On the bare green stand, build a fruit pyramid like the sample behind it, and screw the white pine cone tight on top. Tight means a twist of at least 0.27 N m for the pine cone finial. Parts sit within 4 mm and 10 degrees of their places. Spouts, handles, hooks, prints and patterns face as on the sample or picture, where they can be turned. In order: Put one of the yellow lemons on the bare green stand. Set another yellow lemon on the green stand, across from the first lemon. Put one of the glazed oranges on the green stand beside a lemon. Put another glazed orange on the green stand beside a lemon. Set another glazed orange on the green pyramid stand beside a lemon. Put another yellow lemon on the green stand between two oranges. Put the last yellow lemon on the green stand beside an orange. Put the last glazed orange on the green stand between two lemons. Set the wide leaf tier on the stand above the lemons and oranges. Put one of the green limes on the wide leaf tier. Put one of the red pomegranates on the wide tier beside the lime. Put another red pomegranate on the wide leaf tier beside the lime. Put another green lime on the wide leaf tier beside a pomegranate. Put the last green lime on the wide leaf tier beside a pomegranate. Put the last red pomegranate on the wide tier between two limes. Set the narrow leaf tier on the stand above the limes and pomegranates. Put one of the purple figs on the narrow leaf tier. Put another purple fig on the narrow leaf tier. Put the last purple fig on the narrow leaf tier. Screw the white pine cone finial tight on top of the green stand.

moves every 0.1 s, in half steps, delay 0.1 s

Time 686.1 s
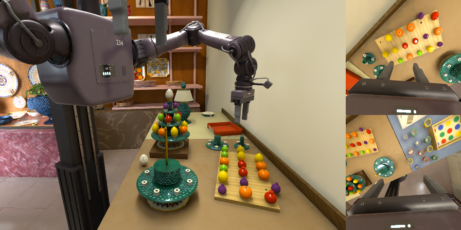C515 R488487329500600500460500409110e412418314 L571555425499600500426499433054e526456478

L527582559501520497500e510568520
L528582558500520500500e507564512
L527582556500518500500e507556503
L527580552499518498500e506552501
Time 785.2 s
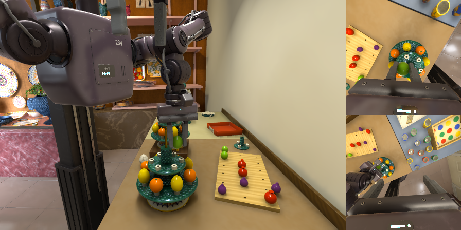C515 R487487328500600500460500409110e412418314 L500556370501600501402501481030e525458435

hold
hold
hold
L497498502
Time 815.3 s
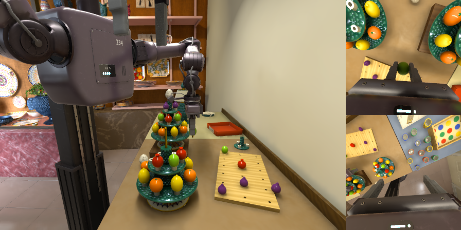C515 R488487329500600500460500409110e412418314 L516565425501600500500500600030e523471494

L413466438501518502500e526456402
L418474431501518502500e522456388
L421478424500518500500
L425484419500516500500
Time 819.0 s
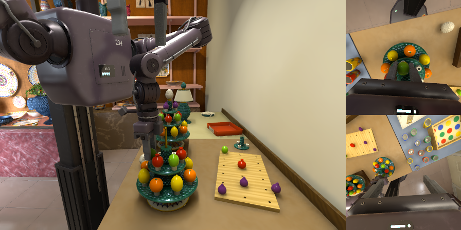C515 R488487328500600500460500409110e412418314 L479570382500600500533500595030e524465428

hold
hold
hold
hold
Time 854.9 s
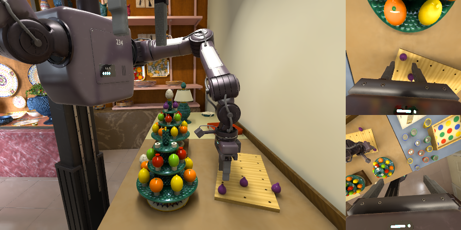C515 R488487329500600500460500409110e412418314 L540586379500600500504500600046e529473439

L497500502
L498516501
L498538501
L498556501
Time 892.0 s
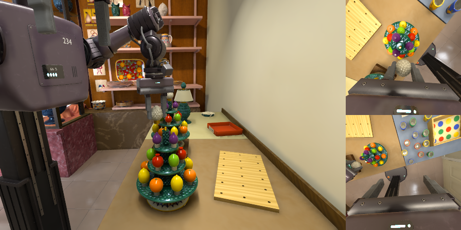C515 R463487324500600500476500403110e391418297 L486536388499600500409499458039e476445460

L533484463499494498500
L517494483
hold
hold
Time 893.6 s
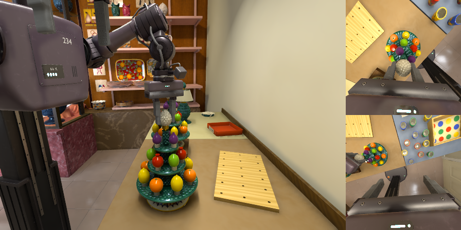C515 R463487324500600500476500403110e391418297 L492540381500600500411500454039e477445450

hold
hold
hold
L498502501500544500500e494488491
L498504501500588500500
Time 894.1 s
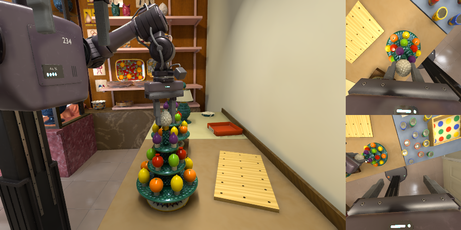C515 R463487324500600500476500403110e391418297 L492540381500600500411500454039e477446450

L498504501500604500500
L498504501500604500500e486478486
L498504501500604500500
L498504501500604500500
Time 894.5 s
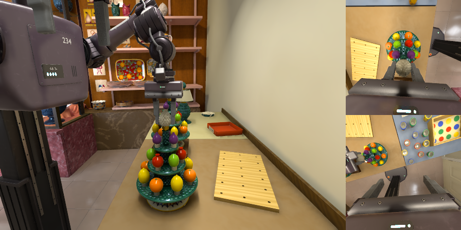C515 R463487324500600500476500403110e391418297 L492540381500600500403500524039e474441448

L498504501500606500500e484476482
L498504501500606500500
L498504501500606500500
L498504501500606500500
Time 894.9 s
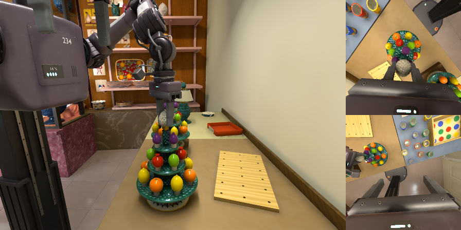C515 R463487324500600500476500403110e391418297 L492540381500600500448500586039e471435446

L498504501499604498500e494494491
L498504501499604498500e504506499
L498504501500606500500
L498502501500606500500e500502496
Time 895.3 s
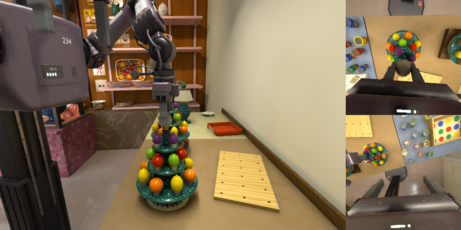C515 R463487324500600500476500403110e391418297 L492540381500600500525500597039e469433444

L498504501500604500500e503504497
L498504501500604500500e504504499
L498504501500606500500e506506498
L498504501500606500500e501502497
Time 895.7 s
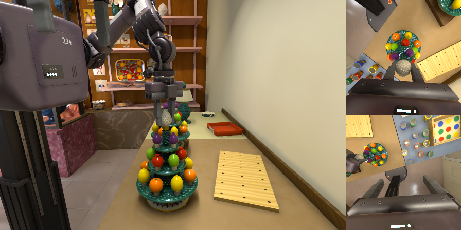C515 R463487324500600500476500403110e391418297 L492541381500600500586500551039e469433444

L498504501500604500500e504504499
L498504501500604500500e504504499
L499504503500606500500e504504499
L499504503500606500500
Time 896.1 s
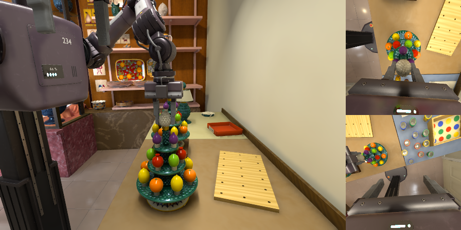C515 R463487324500600500476500403110e391418297 L492541381500600500599500484039e469433444

L498504501500604500500e500500496
L498504501500604500500
L498504501500604500500
L498504501500598500500
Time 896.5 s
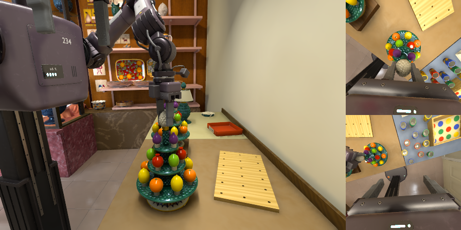C515 R463487324500600500476500403110e391418297 L492541381500600500550500413039e468432443

L498502501500562500500
hold
hold
hold
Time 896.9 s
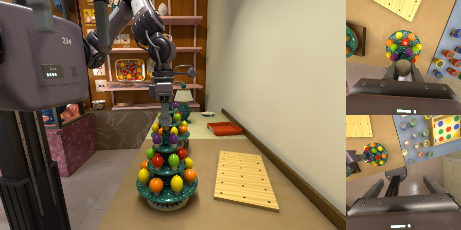C515 R463487324500600500476500403110e391418297 L492541381500600500505500400039e465429441

L498504501500500500513
hold
hold
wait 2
L499500503
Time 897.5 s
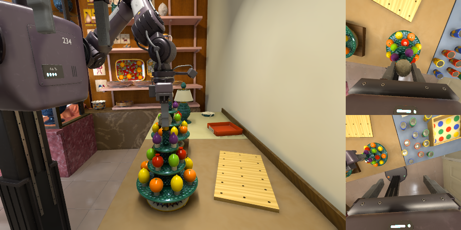C515 R463487324500600500476500403110e391418297 L492541381500600500505500400050e465429441

L497498503500476500500
L497498503499432498500
L497498503499404498500
L499498503498394501500
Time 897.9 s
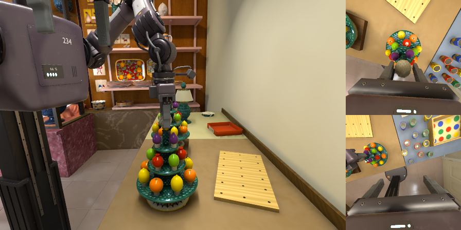C515 R463487324500600500476500403110e391418297 L492541381500600500529500404052e467431442

L499498503498392501500
L499500503500392500500
L499500503500394500500
L496498501500394500500e516522507
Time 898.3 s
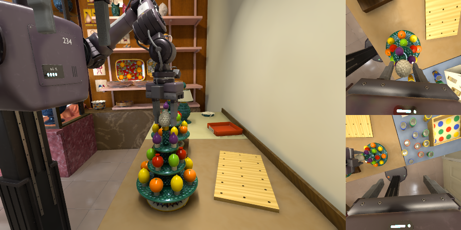C515 R463487324500600500476500403110e391418297 L493541381500600500589500455052e472437446

L496498501500392500500
L496498501500394500500
L499500503500394500500
L499498503500392500500
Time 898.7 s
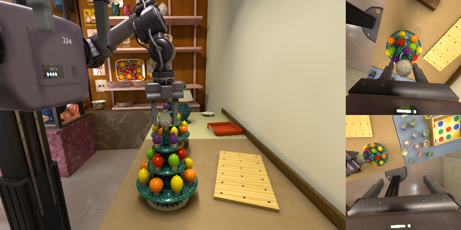C515 R463487324500600500476500403110e391418297 L492541381500600500594500534052e475442449

L497498503500392500500e510522503
L499500503500394500500
L498500501500394500500e509520501
L496498501500392500500e503504497
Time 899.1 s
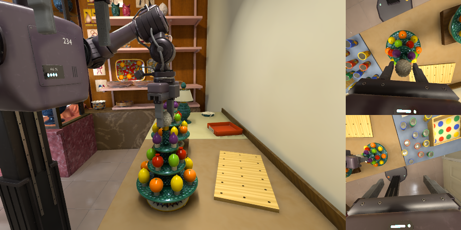C515 R463487324500600500476500403110e391418297 L493541381500600500539500592052e478447451

L497498503500392500500
L498498501500392500500e500500496
L499500503500392500500e498496494
L499498503500394500500e500500496
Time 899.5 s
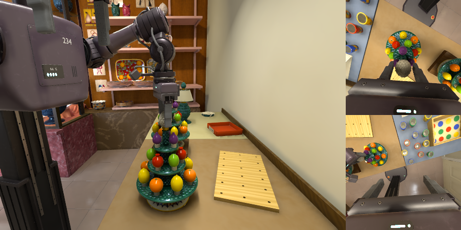C515 R463487324500600500476500403110e391418297 L492541381500600500459500591052e478448451

L496498501500394500500e501502497
L496498501500392500500e500500496
L497500503500392500500e499498496
L499500503500392500500
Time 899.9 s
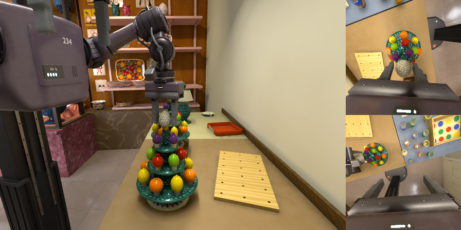C515 R463487324500600500476500403110e391418297 L492541381500600500405500532052e478448451

L498498501500394500500e500500496
L499498503500394500500
L499498503500392500500e499498496
L497500503500392500500e499498498
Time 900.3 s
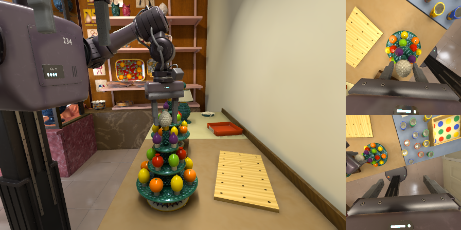C515 R463487324500600500476500403110e391418297 L493541381500600500411500454052e478448451

L496496501500418500500
L496498501500460500500
L499500503
hold
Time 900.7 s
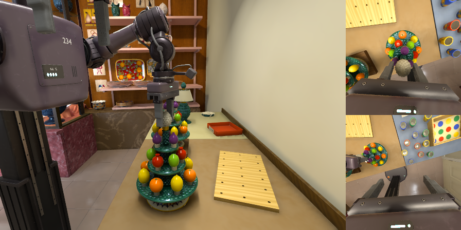C515 R463487324500600500476500403110e391418297 L492541381500600500452500412052e479449451

L499498503498500501460
L496498501498500501460
L496500501500500500460
hold
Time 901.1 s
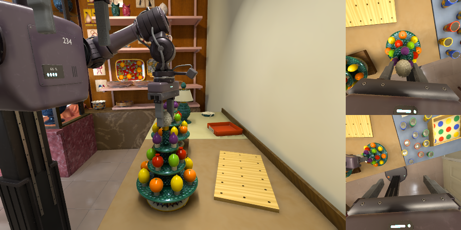C515 R463487324500600500476500403110e391418297 L492541381500600500453500412052e479449451

L499498503
L499498503500502500460
L498498501500502500490
L498498501500500500490
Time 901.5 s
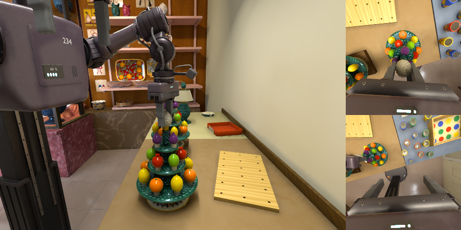C515 R463487324500600500476500403110e391418297 L492541381500600500452500412039e479449451

L498498501500522500490
L498498501500566500500e493484494
L498498501500594500500
L498498501500602500500e488476492
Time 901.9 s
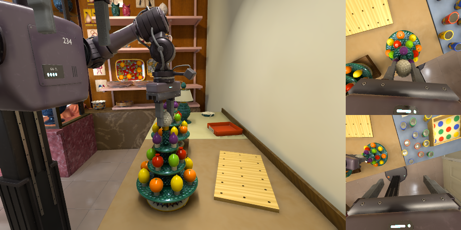C515 R463487324500600500476500403110e391418297 L492541381500600500433500426039e478448450

L499498503500604500500
L499498503500604500500
L499498503500602500500e487476488
L498498501500604500500
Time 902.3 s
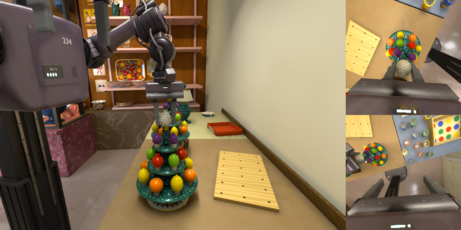C515 R463487324500600500476500403110e391418297 L492541381500600500400500495038e476443449

L498498501500604500500
L498498501500604500500e484476487
L498498501500604500500
L498498501500604500500e482476486
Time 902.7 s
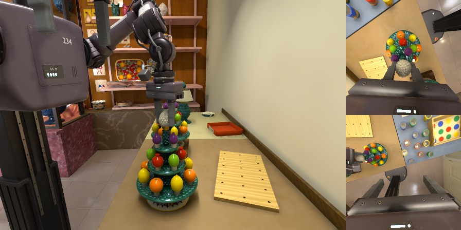C515 R463487324500600500476500403110e391418297 L492541381500600500426500567038e472437446

L499498503500604500500
L499498503500602500500e493492492
L498498501500602500500e501500497
L498498501500604500500e501500497
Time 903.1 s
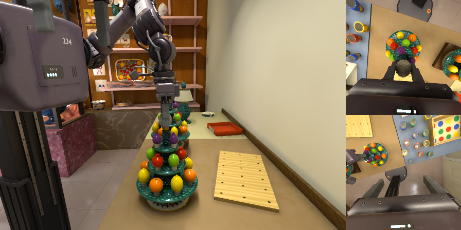C515 R463487324500600500476500403110e391418297 L492541381500600500496500600038e469433444

L498498501500604500500e504504499
L498498501500604500500
L498498501500604500500e501502497
L498498501500604500500e504506500
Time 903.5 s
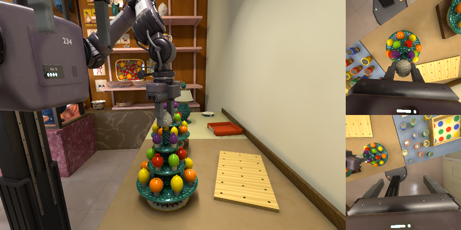C515 R463487324500600500476500403110e391418297 L492541381500600500568500573038e469433444

L498498501500604500500e504504499
L498498501500604500500
L498498501500602500500e498498494
L498498501500602500500e504506500
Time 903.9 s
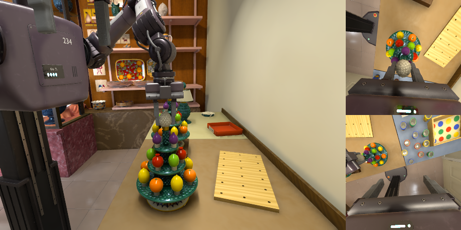C515 R463487324500600500476500403110e391418297 L492541381500600500600500503038e468432444

L498498501500604500500e504504499
L498498501500604500500e504504499
L498498501500604500500
L498498501500604500500
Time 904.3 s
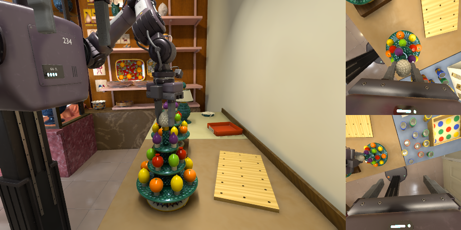C515 R463487324500600500476500403110e391418297 L492541381500600500573500431038e469433444

L498498501500604500500
L498498501500604500500
L498498501500580500500
L498498501500538500500
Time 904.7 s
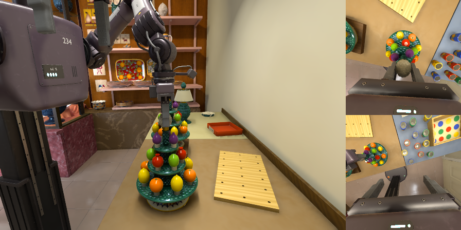C515 R463487324500600500476500403110e391418297 L492541381500600500502500400038e465429441

hold
hold
L498498501500498500513
hold
hold
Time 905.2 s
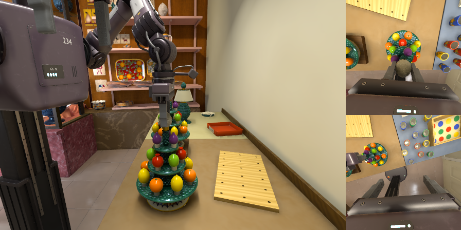C515 R463487324500600500476500403110e391418297 L492541381500600500485500401038e464428440

hold
hold
L497500503500500500500
L497500503500492500500
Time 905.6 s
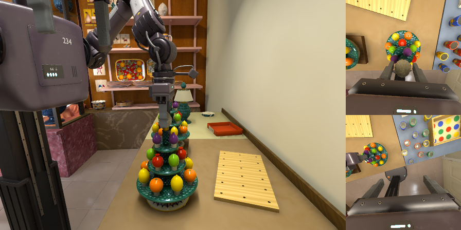C515 R463487324500600500476500403110e391418297 L493541381500600500485500401051e464428440

L498498505500456500500
L498498505500418500500
L499500503500400500500
L499500503500396500500
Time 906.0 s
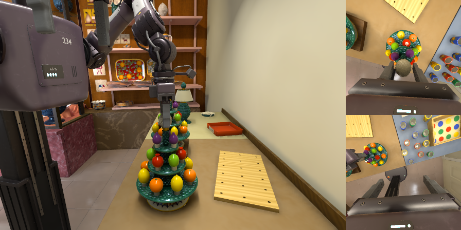C515 R463487324500600500476500403110e391418297 L492541381500600500527500404051e466430442

L498498501500396500500
L496498501500398500500
L497500503500398500500e516522509
L497500503499396498500
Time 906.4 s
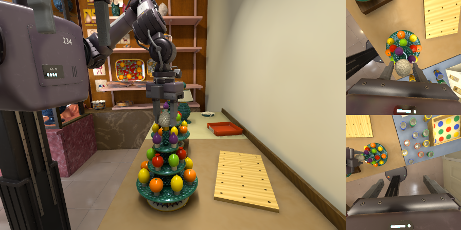C515 R463487324500600500476500403110e391418297 L492541381499600500587501451051e471436446

L499498503499396498500
L499498503500398500500
L498500501500398500500
L496500501500396500500
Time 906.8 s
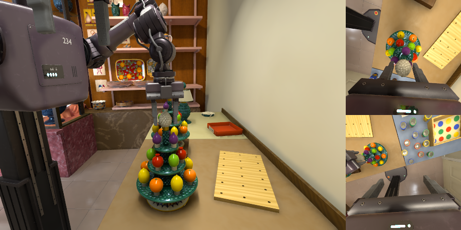C515 R463487324500600500476500403110e391418297 L492541381500600500596500528051e474441448

L499498503500396500500e510520505
L499498503500398500500
L496500501500398500500
L496500501500396500500
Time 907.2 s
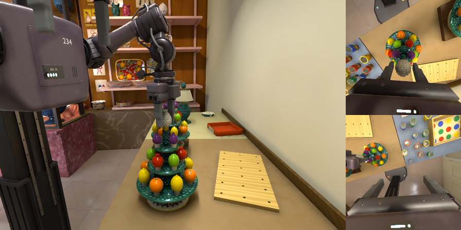C515 R463487324500600500476500403110e391418297 L493541381500600500548500588051e477446450

L499498503500396500500e504508500
L499498503500396500500e499496496
L496498501500398500500e501502497
L496500501500398500500e500500496
